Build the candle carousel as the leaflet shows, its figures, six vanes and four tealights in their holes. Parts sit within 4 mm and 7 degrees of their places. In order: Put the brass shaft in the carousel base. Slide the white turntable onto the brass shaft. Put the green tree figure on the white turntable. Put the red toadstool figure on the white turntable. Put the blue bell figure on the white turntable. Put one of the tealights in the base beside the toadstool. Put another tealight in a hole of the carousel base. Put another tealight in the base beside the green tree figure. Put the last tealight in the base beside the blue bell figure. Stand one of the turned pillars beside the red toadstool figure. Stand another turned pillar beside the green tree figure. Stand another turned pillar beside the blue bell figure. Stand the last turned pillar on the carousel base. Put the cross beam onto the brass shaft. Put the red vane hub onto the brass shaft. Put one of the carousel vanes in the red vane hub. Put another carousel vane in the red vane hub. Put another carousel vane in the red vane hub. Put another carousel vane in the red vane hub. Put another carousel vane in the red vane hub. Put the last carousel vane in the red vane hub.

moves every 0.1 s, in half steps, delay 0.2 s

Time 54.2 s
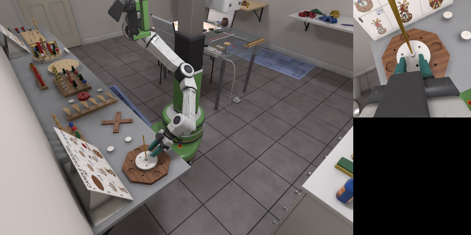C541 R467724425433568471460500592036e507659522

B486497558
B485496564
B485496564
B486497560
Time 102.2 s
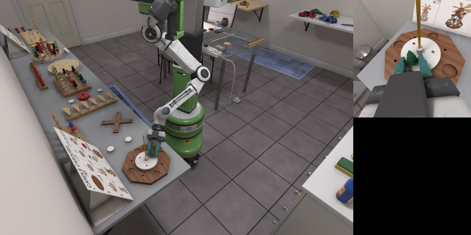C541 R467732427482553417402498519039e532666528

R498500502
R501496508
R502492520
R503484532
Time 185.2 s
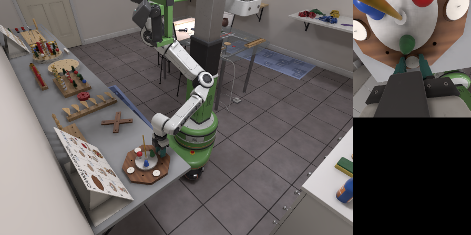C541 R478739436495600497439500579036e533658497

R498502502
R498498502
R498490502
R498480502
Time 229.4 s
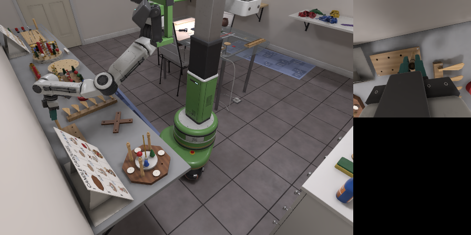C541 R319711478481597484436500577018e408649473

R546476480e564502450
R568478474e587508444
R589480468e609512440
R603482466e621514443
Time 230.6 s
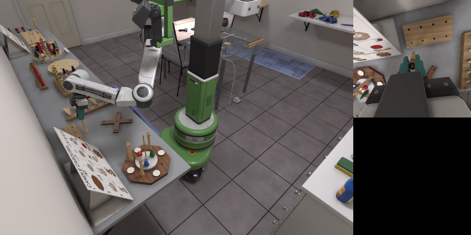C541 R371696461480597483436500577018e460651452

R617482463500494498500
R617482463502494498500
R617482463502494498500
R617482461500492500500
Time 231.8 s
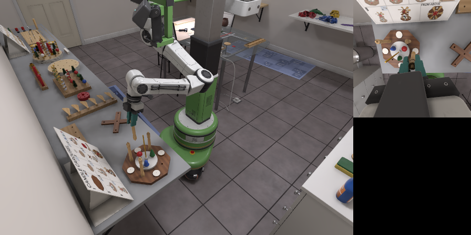C541 R447683435483596480425500566018e530643478

R588534450500494500500e533506557
R574550457500494500500e520514546
R555564467e509522537
R538572474e503528530
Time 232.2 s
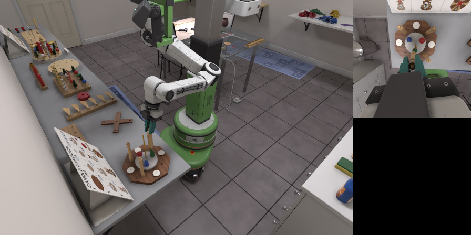C541 R469686424484597480421500562018e539641489

R521568484
R509558493
R502542498
R498528498
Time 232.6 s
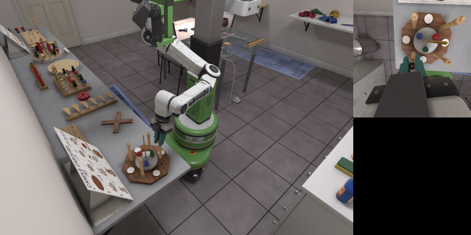C541 R479700418484597480420500560018e539646494

R498516500
R496510500
hold
hold
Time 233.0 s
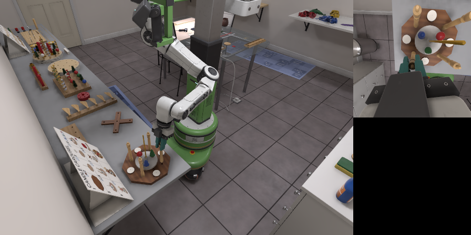C541 R480706418484597479420500560018e538649496

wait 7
R498500502
hold
hold
hold
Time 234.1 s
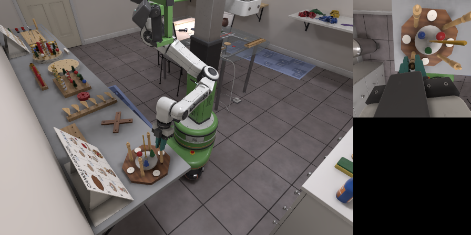C541 R480706418485597479420500560018e538650496

R496504500
R496506500
R496510502
R498514502
R498516500
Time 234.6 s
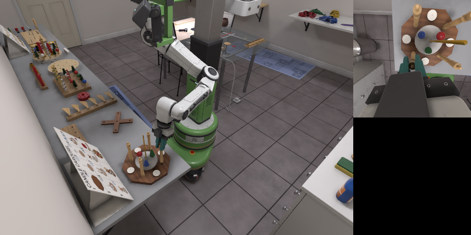C541 R480707418485597479420500560018e538650496

R498516500502500498500
R496516502
R496518502
R496518500
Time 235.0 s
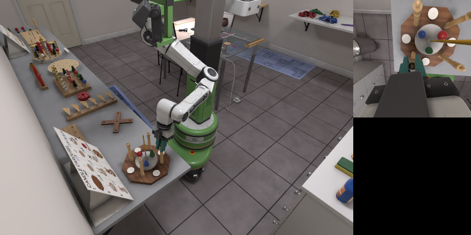C541 R480710418485597480420500560018e537651496

R498516500
R496512500
R496508500
R496506500
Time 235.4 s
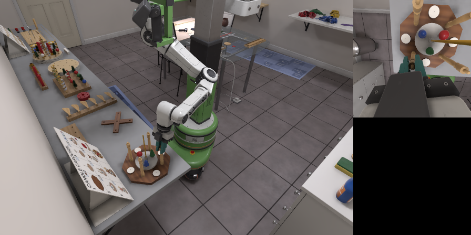C541 R480713418485597480420500560018e536652496

hold
hold
R498506500500500500514
hold
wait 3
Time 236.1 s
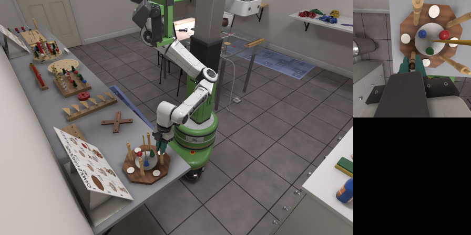C541 R480713418485597480420500560018e536653496

hold
R496498502
R498490504
R501480506
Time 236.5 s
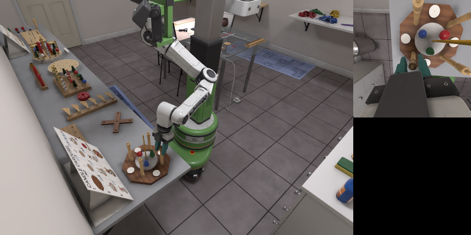C541 R480713418485597480420500560032e536653496

R503468508
R501460512e519474506
R499454516
R488456527502496498500
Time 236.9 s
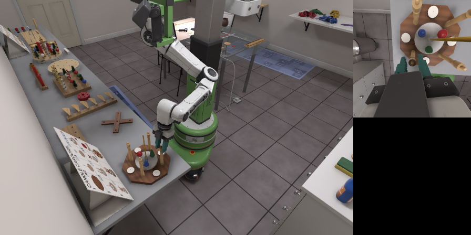C541 R480709419485597480420500560032e538651497

R474462541502490498500
R455474556504486498522
R438484570508480495500
R423494579510474495500
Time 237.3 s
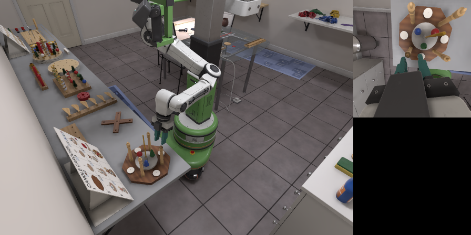C541 R479699425487597480418501558032e540647498

R411502582510470495500e474522474
R405512581512466495500
R400522575514464495500
R398532572514462497500e445520443
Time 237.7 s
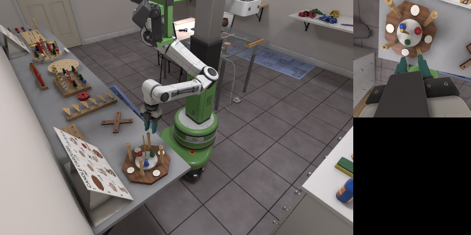C541 R464697441493598483409500542036e536650493

R398542568514460497500e446500435
R402550565512462497500e442502439
R402556567512466499500e436524462
R406558569510470501500e437546490
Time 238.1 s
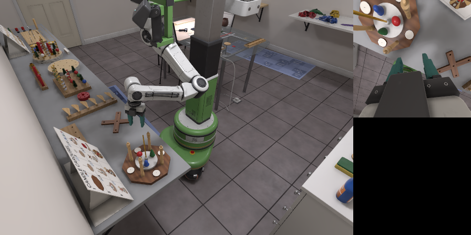C541 R444702456499600491401501516054e521656479

R410556572508476501500e440546497
R415556578506482501500e443532493
R419554582504490500500e444534501
R423552583502494500500e445542515
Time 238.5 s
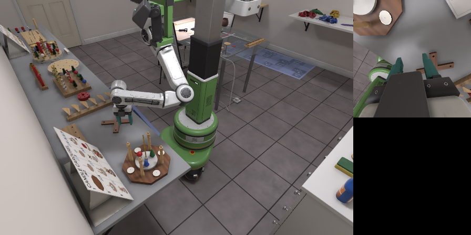C541 R424714471501600498400501494054e503665473

R429548585
R440544574
R453540560
R466534541
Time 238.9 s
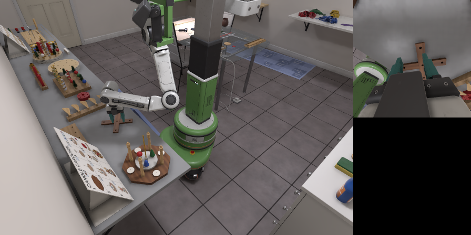C541 R409725488501600501401501488054e486675474

R478528524
R489520511
R494514503
R496510500
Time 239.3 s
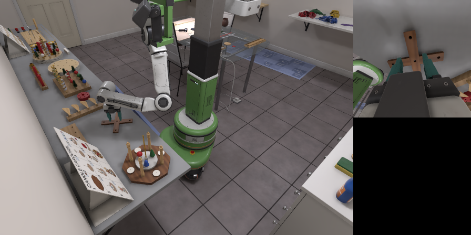C541 R402731498501600500401501488054e479680479

hold
hold
hold
hold
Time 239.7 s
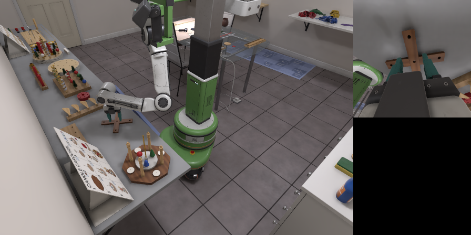C541 R402733499501600500401501488054e479681479

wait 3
R496510498
R496520496500500502500
R496532496
R496540496
R496544498
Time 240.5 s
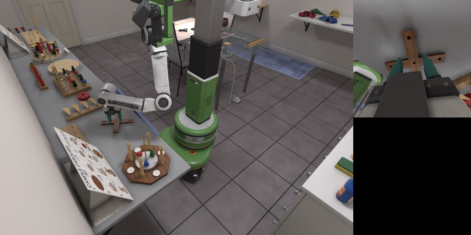C541 R401735498500600501401500488054e479681480

R496540498498500502460
R496528500500500502460
R496516500500500500460
R496508500
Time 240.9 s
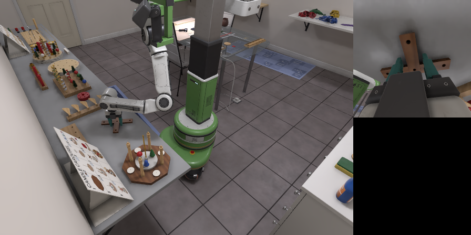C541 R401743498499600500401499488054e480682481

R496506500500500500460
R496504498500500500462
hold
hold
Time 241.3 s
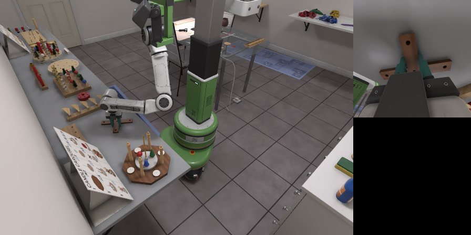C541 R401744498499600500401499488034e480682482

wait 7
R496506500
hold
hold
R498500498
R501494494
R510482483
R520470472500502500500
R532454455
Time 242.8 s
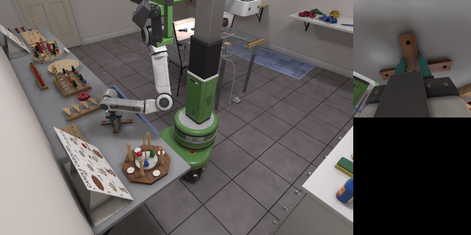C541 R402744497499600500401499488034e481682481

R543444440500504498500
R550436427500508498500e575436459
R553432421500510500500e579428461
R552428415500510500500
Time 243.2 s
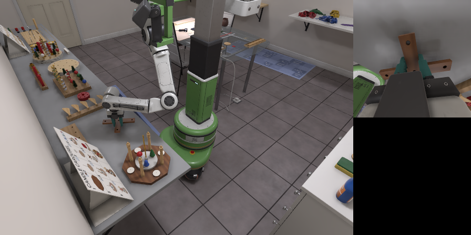C541 R409734488499600500401499490034e488676476

R549428415502512498500
R544426414502512498500
R544426412500512500500
R544428412498512500500
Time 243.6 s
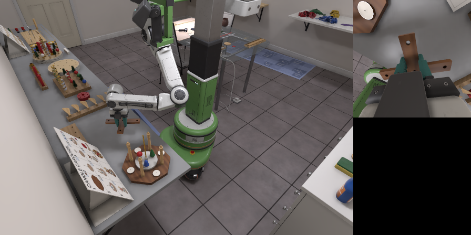C541 R420718471499600500400499498034e500662468

R544430412500512500500e557426491
R546434409500512500500
R550436407500510500500
R554442409
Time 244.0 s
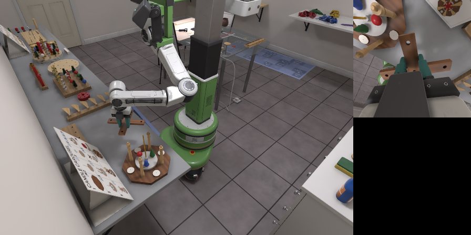C541 R430702452499600500400499507034e509648464

R558446408500502498500
R564454410e543450512
R565462416e539454512
R560472426e533464513
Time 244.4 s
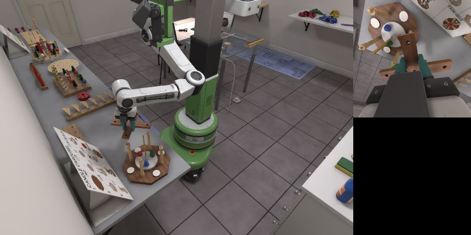C541 R442689433499600501401499512034e516637463

R549484437
R534496457
R522508474
R509514487
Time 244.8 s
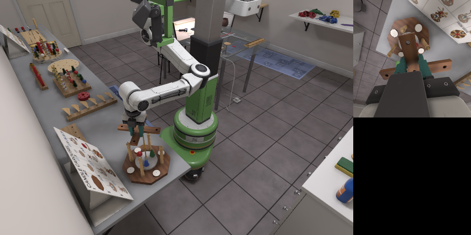C541 R455682416499600501401499512034e521629463

R502516496
R498512500
R496508500
R496506500
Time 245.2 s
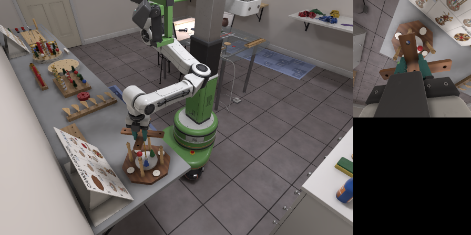C541 R459684413499600500401499512034e521629464

hold
hold
hold
hold
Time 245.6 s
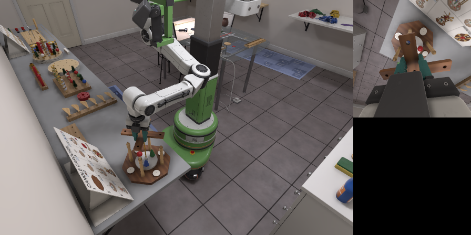C541 R459685413500600500401500512034e521630464

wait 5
R496500502
hold
hold
hold
R496504500
R496506500
R496510502
R496512502
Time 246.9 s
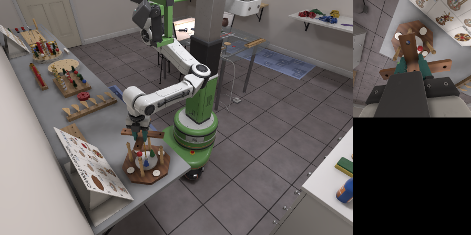C541 R459685413500600500401500512034e521630464

R496516502
R496522502500502502500
R496528500
R496534500500500500500
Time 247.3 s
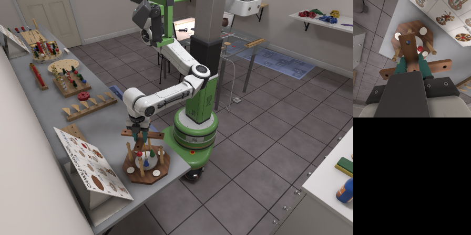C541 R459687413500600500401500512034e521631464

R496542500
R496546502e505516512
R498546502
R498542500
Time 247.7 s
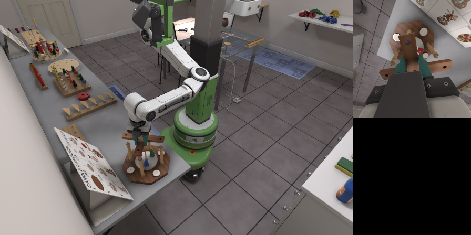C541 R458693413499600500401499512034e521635465

R496536500
R496528500
R496520500
R498516500
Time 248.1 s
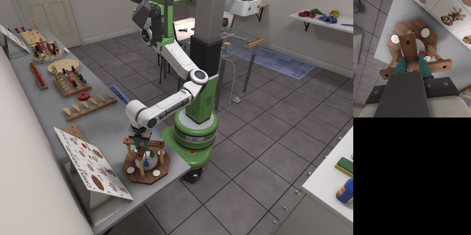C541 R459702413499600500401499512034e520639466

R496514502
R496510502
hold
hold
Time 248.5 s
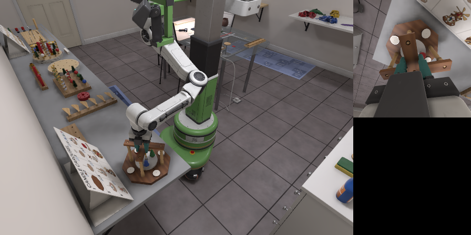C541 R459705413499600500401499512034e520641467

hold
R496506500500500500512
hold
hold
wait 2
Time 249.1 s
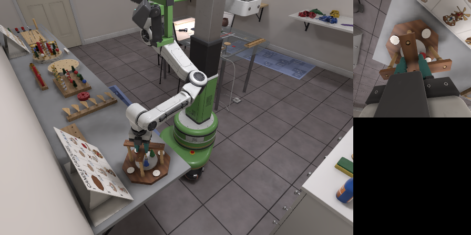C541 R459706413499600500401499512034e519641467

hold
R498498500
R498490500
R498478502
R496464502
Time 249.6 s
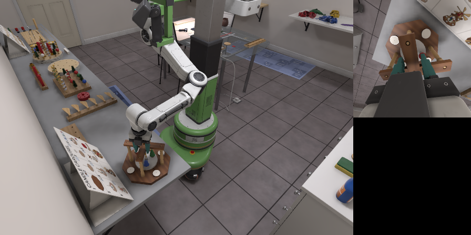C541 R458706413499600500401499512046e519641467

R492446505e518466498
R489430511
R480422524500500500492
R469424539
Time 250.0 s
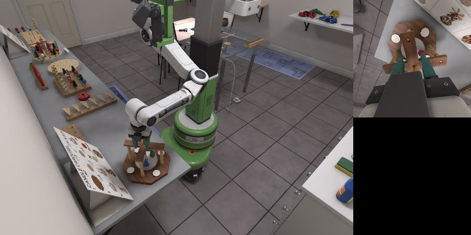C541 R458698414499600500401499512046e521637466

R457434556
R444450573e504484498
R434470586e493490493
R424488595e485502489
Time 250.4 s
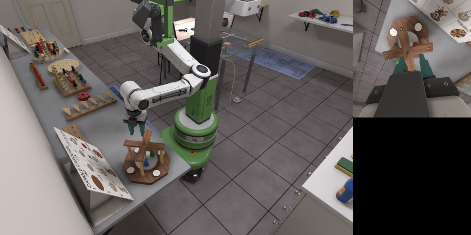C541 R453681422499600500401499512038e521631464

R419502600e476506484
R417514600e470492477
R417524600e457496474
R417530600
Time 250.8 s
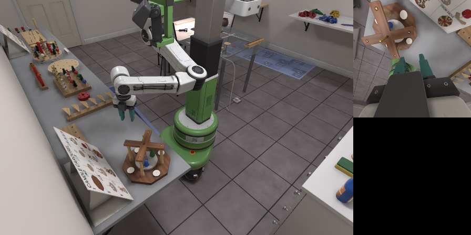C541 R438677441499600500401499512038e516630459

R415536598502500500500
R414538596
R414540594e420536483
R416542594500502500500
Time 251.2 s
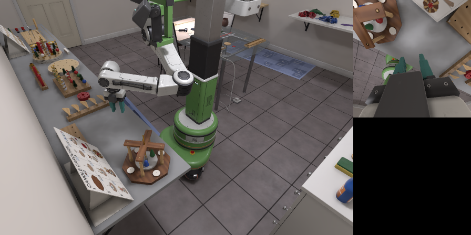C541 R424681460499600500401499512038e500633452

R414544594
R414546594500504500500
R414546592500506500500e407536511
R414544590502508500500e407530517
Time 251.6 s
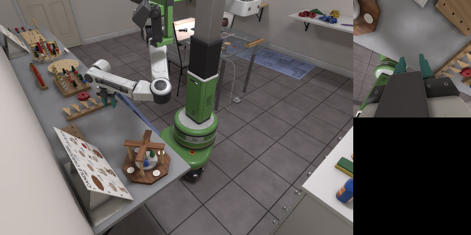C541 R406690480500600500401500513038e475642448

R414544592502510502500e408530524
R414544592500512502500e409530532
R414542592500512502500e407524539
R412542592500514500500e410518544
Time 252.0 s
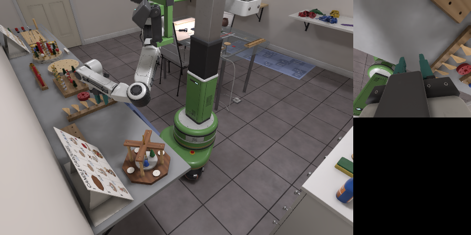C541 R386700502500600501402500518038e449650453

R412542590500514500500e412516550
R412540592500516502500e417512556
R412538592500516502500e419506560
R412534594500516502500e422500565
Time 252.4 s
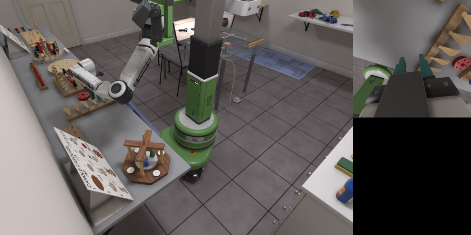C541 R369708522500600500404500528038e425655465

R410532597500516502500e426496569
R410530597502518502500
R410528597502518502500
R410526597500520502500
